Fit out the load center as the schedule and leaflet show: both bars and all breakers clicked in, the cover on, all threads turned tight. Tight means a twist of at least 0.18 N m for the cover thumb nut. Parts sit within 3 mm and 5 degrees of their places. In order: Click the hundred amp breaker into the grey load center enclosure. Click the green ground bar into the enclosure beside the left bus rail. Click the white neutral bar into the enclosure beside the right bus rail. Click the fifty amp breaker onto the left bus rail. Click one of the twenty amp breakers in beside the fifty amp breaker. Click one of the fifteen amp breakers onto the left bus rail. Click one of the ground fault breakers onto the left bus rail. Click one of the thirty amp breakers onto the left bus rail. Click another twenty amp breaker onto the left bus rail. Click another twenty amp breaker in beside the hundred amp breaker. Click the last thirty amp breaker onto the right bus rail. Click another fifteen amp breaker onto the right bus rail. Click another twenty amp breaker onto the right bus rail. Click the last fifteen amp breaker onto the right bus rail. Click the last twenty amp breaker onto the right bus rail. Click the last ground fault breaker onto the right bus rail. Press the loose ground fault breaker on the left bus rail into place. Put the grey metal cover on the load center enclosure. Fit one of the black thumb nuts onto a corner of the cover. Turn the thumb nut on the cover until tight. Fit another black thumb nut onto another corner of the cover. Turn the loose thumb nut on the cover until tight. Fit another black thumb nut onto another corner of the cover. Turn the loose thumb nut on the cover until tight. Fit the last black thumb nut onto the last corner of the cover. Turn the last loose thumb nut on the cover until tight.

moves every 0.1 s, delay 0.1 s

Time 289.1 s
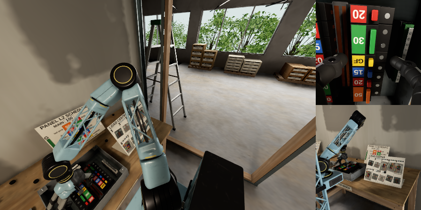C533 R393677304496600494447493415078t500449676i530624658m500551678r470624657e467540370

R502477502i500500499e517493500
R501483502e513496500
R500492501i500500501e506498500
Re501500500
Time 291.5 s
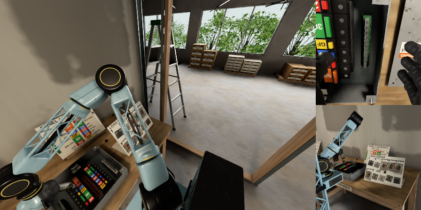C533 R378666286497600496447495415123t500424677i530570678m500571678r470570678e450541361

R467504458501500500500t500508499i500489500m500489500r500489500e455512472
R465504457501500500500t500508499i500489500m500489500r500489500e455515470
R464505456501500500500t500509500i500489500m500488500r500489500e456516468
R463505454501500500500t500509500i500489500m500488500r500488500e456518465
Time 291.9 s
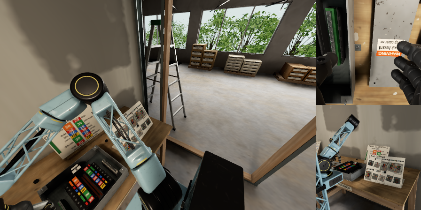C533 R364668269499600498447497415102t500432676i530557678m500557678r470557678e431546350

R461506451501500500500t500510500i500488500m500488500r500488500e456521462
R459506450t500510500i500488500m500489500r500488500e458523459
R458506449501500500500t500511500i500488500m500489500r500488500e460525457
R461506452t500510500i500488500m500488500r500488500e464525457
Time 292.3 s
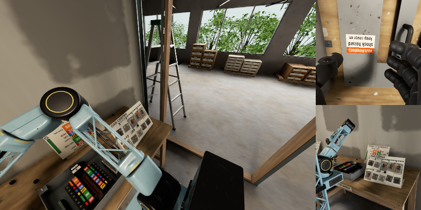C533 R348671249500600499447499415078t500442676i530543678m500543678r470543678e413555334

R470509462t500510500i500488500m500488500r500488500e473521466
R480510476t500511500i500488500m500488500r500488500e483515478
R491505490t500512500i500494500m500494500r500494500e492507490
Rt500512500i500494500m500494500r500495500
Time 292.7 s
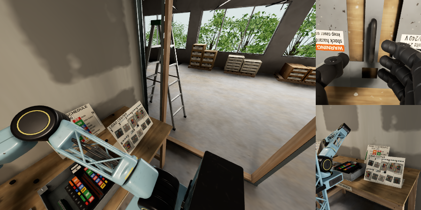C533 R336674233501600500447501415053t500454676i530529679m500530678r470529678e401565320

R500500501500500501500t500512500
Rt500512500
R500500500t500502499i500498499r500498499
Rt500503499i500498499m500497499r500497499
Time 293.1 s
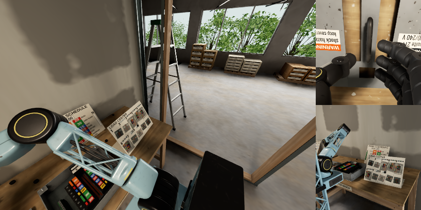C533 R335675232500600500447500415034t500467676i530524678m500524678r470524678e400565319

R501502501t500501500i500500499m500499500r500499500
R501513500t500505500i500501500
R502524499m500501500r500501500
R502528499t500501500
